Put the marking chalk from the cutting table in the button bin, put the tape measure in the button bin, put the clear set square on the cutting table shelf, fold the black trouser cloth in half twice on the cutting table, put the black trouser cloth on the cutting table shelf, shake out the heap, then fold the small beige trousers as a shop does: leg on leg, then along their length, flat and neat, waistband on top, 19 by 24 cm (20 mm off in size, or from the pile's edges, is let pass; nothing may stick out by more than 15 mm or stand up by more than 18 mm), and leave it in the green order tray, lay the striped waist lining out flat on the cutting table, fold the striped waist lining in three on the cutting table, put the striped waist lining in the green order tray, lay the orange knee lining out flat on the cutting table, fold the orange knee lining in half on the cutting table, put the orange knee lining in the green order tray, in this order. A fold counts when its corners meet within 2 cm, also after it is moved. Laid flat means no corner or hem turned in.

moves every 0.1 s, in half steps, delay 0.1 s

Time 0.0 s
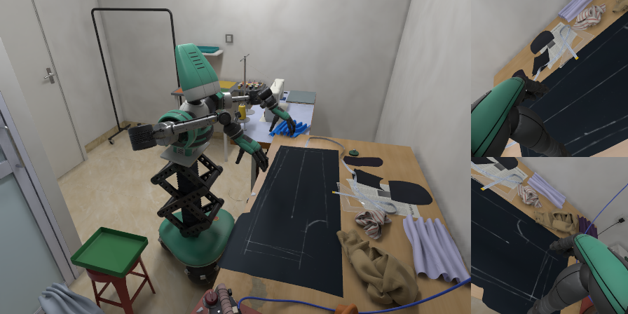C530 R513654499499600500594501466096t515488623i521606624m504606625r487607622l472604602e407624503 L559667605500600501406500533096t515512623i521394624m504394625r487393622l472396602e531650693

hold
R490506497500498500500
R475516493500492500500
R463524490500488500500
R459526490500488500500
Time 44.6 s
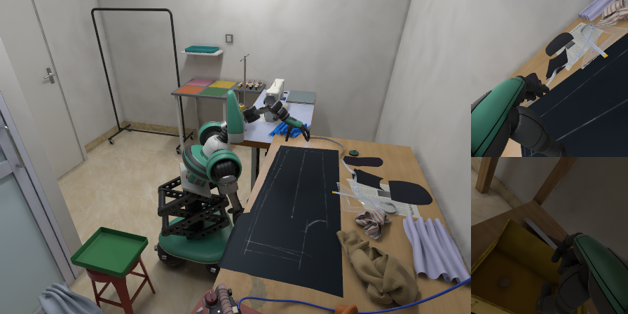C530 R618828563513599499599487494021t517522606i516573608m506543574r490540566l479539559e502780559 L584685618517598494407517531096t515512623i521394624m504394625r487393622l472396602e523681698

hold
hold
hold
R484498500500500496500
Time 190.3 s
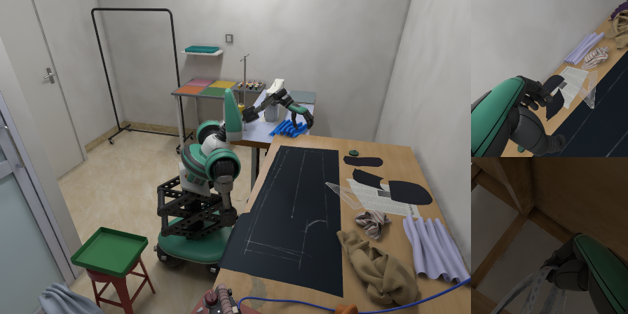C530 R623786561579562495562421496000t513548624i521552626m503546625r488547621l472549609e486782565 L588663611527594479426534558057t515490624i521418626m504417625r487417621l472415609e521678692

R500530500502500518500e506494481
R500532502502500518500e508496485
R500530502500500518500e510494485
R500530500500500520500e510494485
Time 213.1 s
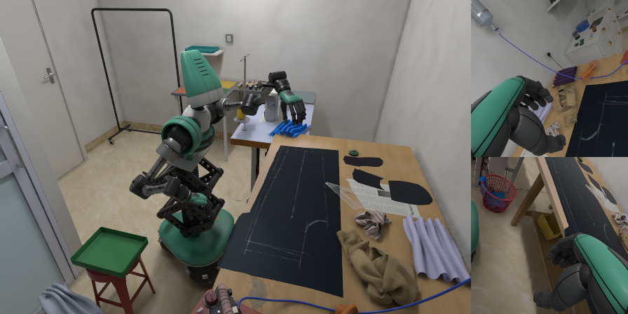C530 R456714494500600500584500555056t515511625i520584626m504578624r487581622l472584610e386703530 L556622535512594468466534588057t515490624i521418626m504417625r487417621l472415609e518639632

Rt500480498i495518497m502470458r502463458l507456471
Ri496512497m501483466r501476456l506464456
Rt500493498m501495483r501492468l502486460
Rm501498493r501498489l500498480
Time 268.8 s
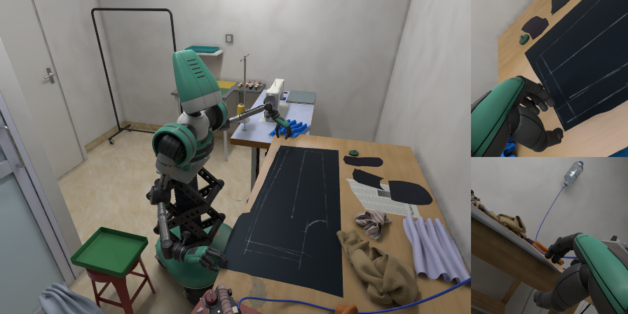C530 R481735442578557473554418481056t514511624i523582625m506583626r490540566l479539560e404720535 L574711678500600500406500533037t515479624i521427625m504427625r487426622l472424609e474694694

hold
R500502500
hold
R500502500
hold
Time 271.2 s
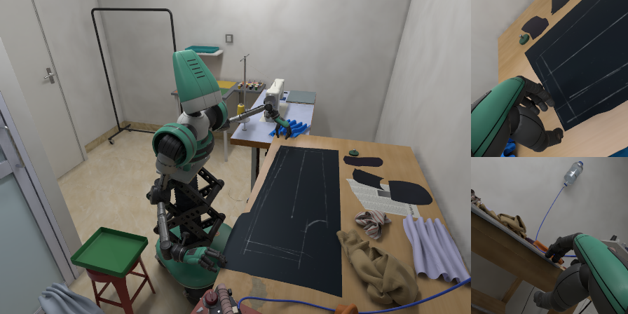C530 R480736443578557473554418481057t514511624i524584625m507584625r490540566l479539560e403720535 L574711678500600500406500533037t515479624i521427625m504427625r487426622l472424609e474694694

R486502503i500496500e480492500
R490502503i499496500e486494501
R492502503
Ri499496500m500497500
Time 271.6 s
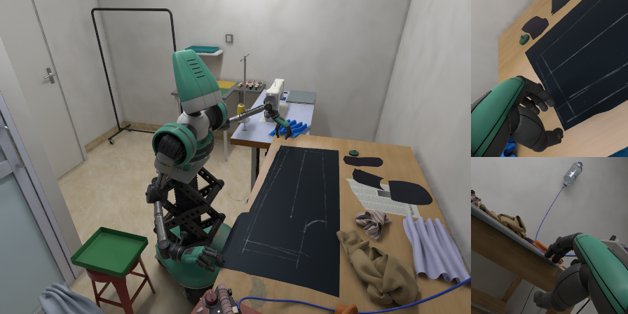C530 R478736443578557473554418481057t514511624i524583625m506583625r490540566l479539560e400718535 L574711678500600500406500533037t515479624i521427625m504427625r487426622l472424609e474694694

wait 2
Ri500496500
hold
R500500500t501505500i500494500m500494500
R500498500m500495500
R500496500m500495500
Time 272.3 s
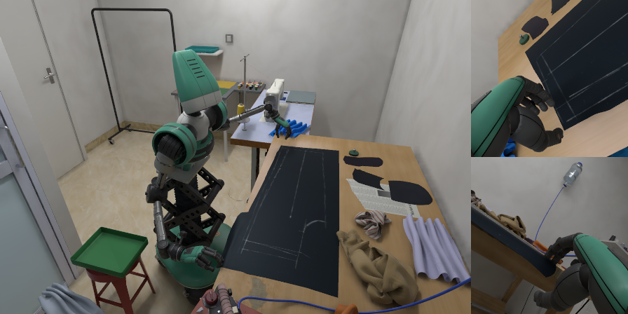C530 R477736443578557473554418481055t515512624i524582626m506581625r490540566l479539560e399718536 L574711678500600500406500533037t515479624i521427625m504427625r487426622l472424609e474694694

R500496500t500504500i500495500m500495500
R502494498t500504500i500495500m500495500
R502494498t500504500i500494500m500495500
R502492500t500504500i500494500m500494500
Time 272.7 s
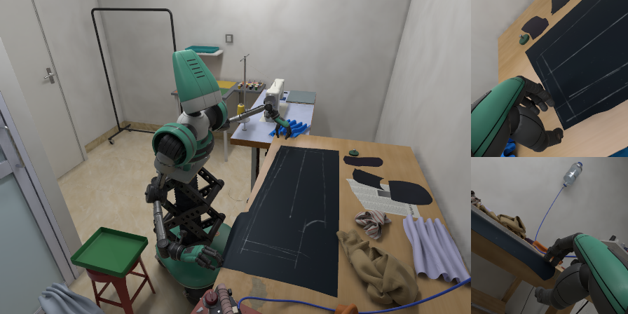C530 R477735443578557473554418481042t515518625i524575626m506575626r490540566l479539560e399718536 L574711678500600500406500533037t515479624i521427625m504427625r487426622l472424609e474694694

R500492500t500504500i500494500m500494500
R500492500t500504500i500494500m500494500
R500492500t500504500i500494500m500494500
R502492500t500505500i500494500m500494500
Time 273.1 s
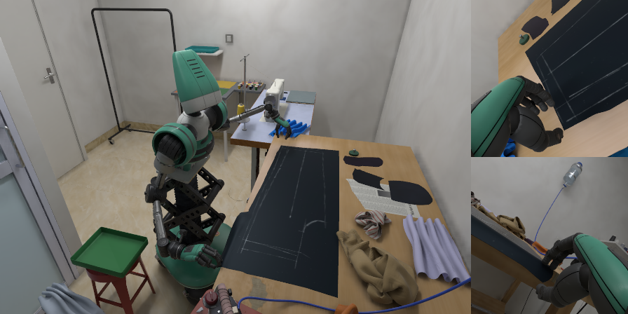C530 R477733443577557473554418481031t515523625i524568626m506568626r490540566l479539560e398718535 L574711678500600500406500533037t515479624i521427625m504427625r487426622l472424609e474694694

R502492500t500505500i500494500m500494500
R500492500t500505500i500494500m500494500
R500492500t500505500i500494500m500494500
R500494500t499505500i499494500m500494500
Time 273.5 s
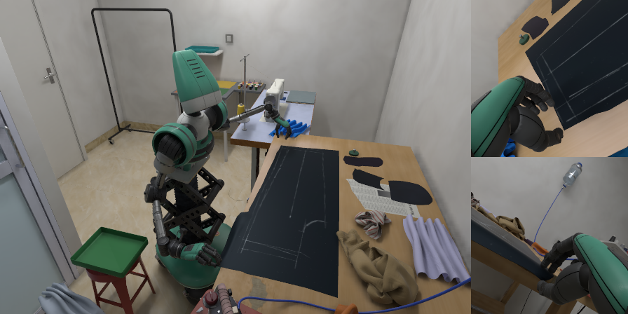C530 R478732443577557473554418481018t516528625i524561626m506561626r490540566l479539560e398718535 L574711678500600500406500533037t515479624i521427625m504427625r487426622l472424609e474694694

R502494500t499505500i499493500m500494500
R502494500t500505500i500493500m500494500
R500496500t500506499i500493499m500494499
Rt500506499i500493498m500494499
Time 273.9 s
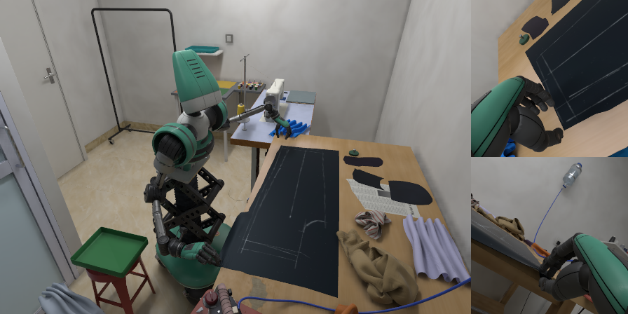C530 R478730443577557473554418481004t515534625i524553626m506554626r490540566l479539560e397717535 L574711678500600500406500533037t515479624i521427625m504427625r487426622l472424609e474694694

Rt500505500m500494500
Rt500505500i500496499
Rt500506498i499498499m500497498
Rt502521492i496490496m499489493r500500498l500500498
Rt503533485i494484493m498483489r500500497l501500497
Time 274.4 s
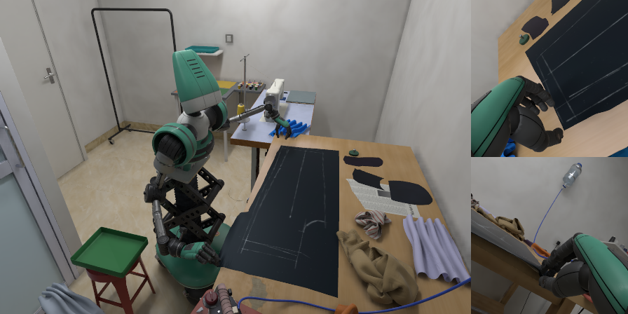C530 R478730443577557473554418481000t515535625i525550626m506550627r490540566l479539560e397717535 L574711678500600500406500533037t515479624i521427625m504427625r487426622l472424609e474694694

Rt504537481i494481491m498480488
Ri494481491r500500497l501501497
Rr500500497
Rl500500498
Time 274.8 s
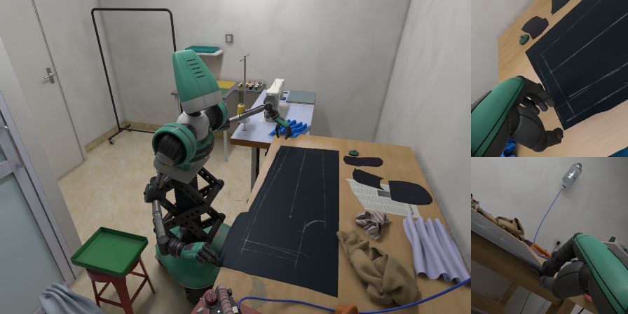C530 R478730443577557473554418481000t515536625i523549625m506550626r490540563l479539557e397717535 L574711678500600500406500533037t515479624i521427625m504427625r487426622l472424609e474694694

Rr500500497l500500498
Rl500500498
Rr500501497l500501498 L500502500
Rl500501498 L502506500
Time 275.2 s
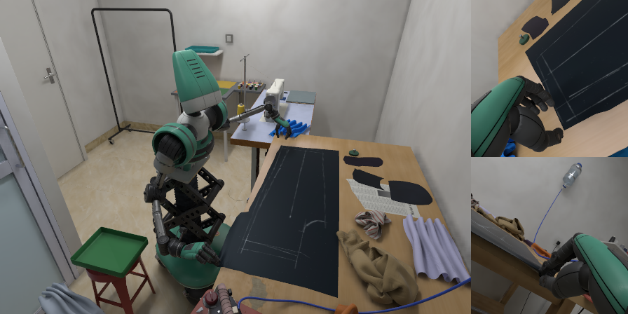C530 R478730443577557473554418481000t515536625i524549625m506550627r490540560l479540554e397717535 L574711678500600500406500533037t515479624i521427625m504427625r487426622l472424609e474694694

Rr500501498l500501498 L502514500
Rr500501498 L504520498
Rl500501499 L504522498
Rr499501499 L504522498
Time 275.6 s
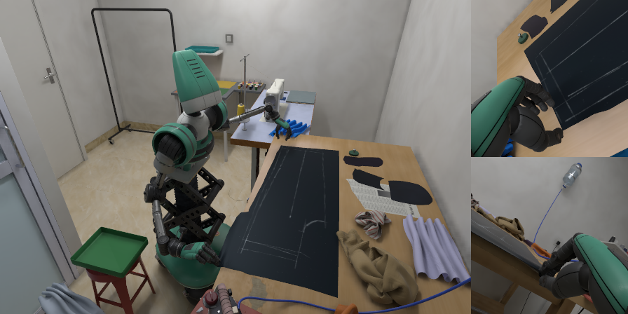C530 R478730443577557473554418481000t515536625i524549625m506550627r490541557l478541552e397717535 L575714677500600500406500533037t515479624i521427625m504427625r487426622l472424609e474695693

Rr499501499 L504522498
Rr500502499 L504522498
L506522499
Rr500501500 L504524500
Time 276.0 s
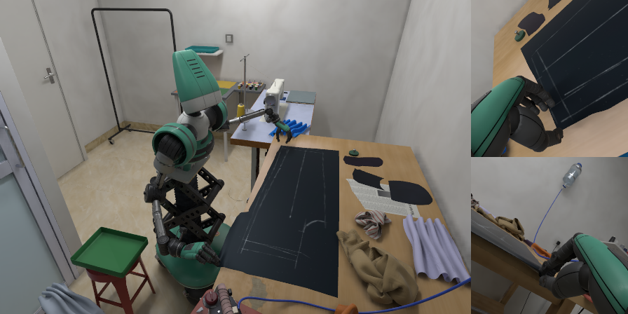C530 R478730443577557473554418481000t515536625i524549625m506550627r490542556l478542551e397717535 L575719677500600500406500533037t515479624i521427625m504427625r487426622l472424609e474696692

L504524498
L504524498
L504520500
L504514500
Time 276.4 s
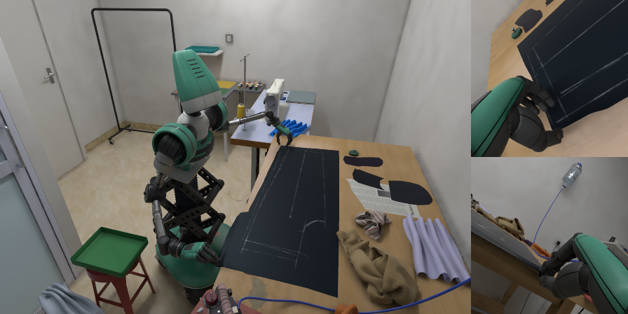C530 R478730443577557473554418481000t515536625i524549625m506550627r490543556l478542551e397717535 L577724677500600500406500533037t515479624i521427625m504427625r487426622l472424609e473697691

L502508500
L500504500
hold
hold
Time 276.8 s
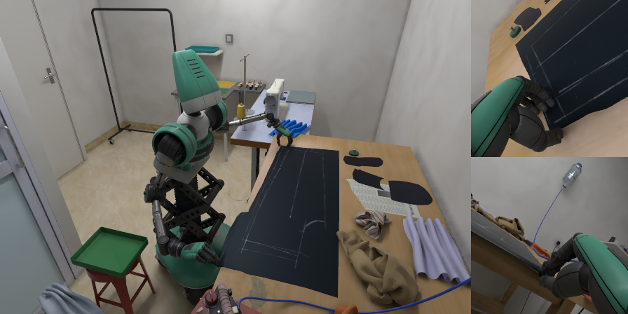C530 R478730443577557473554418481000t515536625i524549625m506550627r490543556l478542551e397717535 L577726677500600500406500533037t515479624i521427625m504427625r487426622l472424609e473697691

L500502500
L500504500
hold
Lm500499500
hold
Li500499500
Lt500497500i500502500m500502500r500503500l500503500
Lt500495500i500505500m500504500r500505500l500505500
Lm500504500r500505500
Lt500496500i500505500m500505500r500505500l500505500
L498504500t500496500i500505500m500505500r500505500l500505500
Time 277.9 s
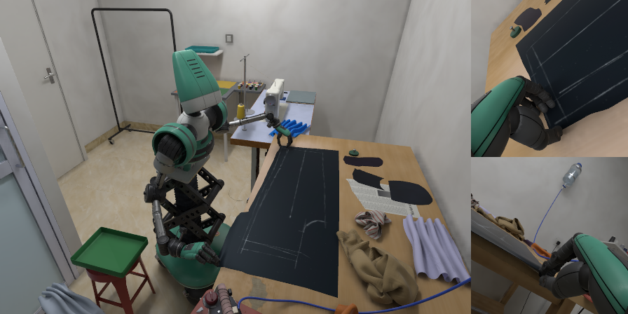C530 R478730443577557473554418481000t515536625i524549625m506550627r490543556l478542551e397717535 L577726676500600500406500533030t515475624i521430625m504430625r487431622l472428609e473698691

Lt500496500i500505500m500505500r500505500l500505500
Lt500496500i500505500m500505500r500505500l500506500
Lt500496500i500506500m500505500r500505500l500506500
Lt500496500i500506500m500505500r500505500l500506500
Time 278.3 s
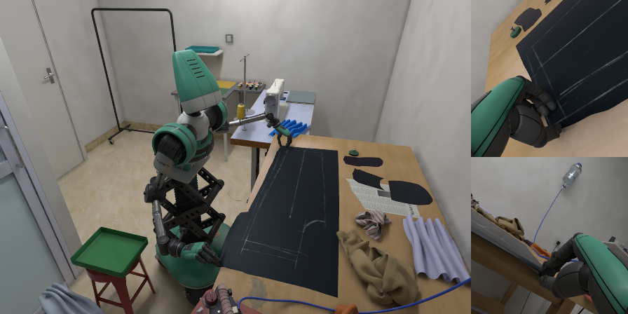C530 R478730443577557473554418481000t515536625i524549625m506550627r490543556l478542551e397717535 L577726676500600500406500533021t515471624i521434626m504436625r487437622l472434609e473698691

Lt500496500i500506500m500505500r500505500l500506500
Lt500496500i500507499m500505500r500505500l500506500
Lt500496500i500507499m500505500r500505500l501506500
Lt499496500i500507499m500505500r500505500l501506500
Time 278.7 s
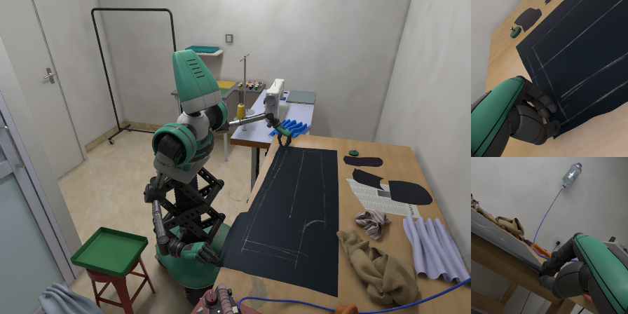C530 R478730443577557473554418481000t515536625i524549625m506550627r490543556l478542551e397717535 L577726676500600500406500533010t516466624i521440626m504442625r487443622l472442609e473698691

Lt499495500i500505500m500505500r500505500l500506500
Lt500495500i500505500m500505500r500505500l500506500
Lt500494500i500505500m500505500r500505500
Lt500494500i500506499m500505500r500504500
